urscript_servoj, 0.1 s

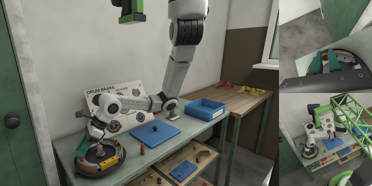R joints 36 25 -106 115 -157 67 4, 519 406 900, 16 61 -78, 97 -25 0, 20. Torso joints 557. Base. Camera -78 554 1313, 76 -59 -29, -62 -78 -3
servoj([0.6312, 0.4428, -1.8561, 2.0135, -2.7421, 1.1737, 0.0669])
rq_move(200)
set_torso([0.557])
set_base([0.000, 0.000, 0.0000])

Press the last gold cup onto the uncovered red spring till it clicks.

servoj([0.6363, 0.4463, -1.8682, 2.0034, -2.7439, 1.1582, 0.0694])
rq_move(255)
